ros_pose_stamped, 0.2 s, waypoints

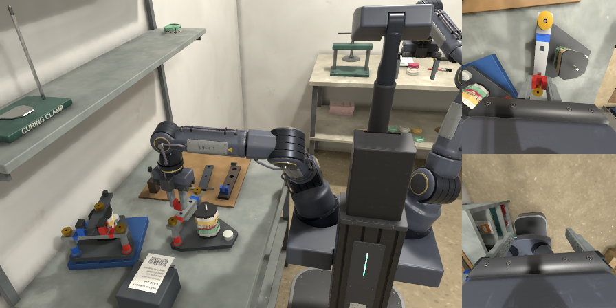R 417 -153 312, 0 0 -100, 0 -100 0, 110. L -227 536 137, 0 0 -100, -14 -99 0, 27. Base. Camera -953 124 799, 81 26 -53, 27 -96 -7
right_pose: {position: {x: 0.4170, y: -0.1528, z: 0.3115}, orientation: {x: 1.000, y: 0.000, z: -0.001, w: 0.000}}
right_gripper: {position: 0.1100}
left_pose: {position: {x: -0.2271, y: 0.5356, z: 0.1367}, orientation: {x: -0.998, y: 0.070, z: 0.000, w: 0.001}}
left_gripper: {position: 0.0271}
base: {forward: 0.0000, left: 0.0000, turn_left: 0.000}

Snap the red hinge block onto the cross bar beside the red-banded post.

right_pose: {position: {x: 0.4170, y: -0.1527, z: 0.3115}, orientation: {x: 1.000, y: 0.000, z: 0.000, w: 0.000}}
left_pose: {position: {x: -0.2268, y: 0.5351, z: 0.1312}, orientation: {x: -0.998, y: 0.070, z: 0.001, w: 0.001}}
left_gripper: {position: 0.0161}
